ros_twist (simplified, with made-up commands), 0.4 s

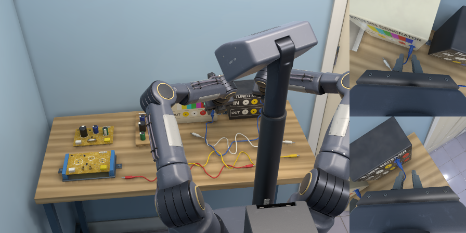R 641 -196 134, 47 -24 -85, -46 -89 0, 22. L 659 26 95, 51 12 -85, 23 -97 0, 22. Base. Camera -735 232 1165, 79 -3 -61, -7 -100 -4

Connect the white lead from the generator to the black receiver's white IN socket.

right_twist: {linear: {x: -0.094, y: -0.027, z: -0.046}, angular: {x: 0.00, y: 0.01, z: -1.11}}
right_gripper: {position: 0.022}
left_twist: {linear: {x: -0.070, y: 0.022, z: -0.006}, angular: {x: 0.01, y: -0.02, z: 0.55}}
left_gripper: {position: 0.022}
cmd_vel: {linear: {x: 0.000, y: 0.000}, angular: {z: 0.000}}
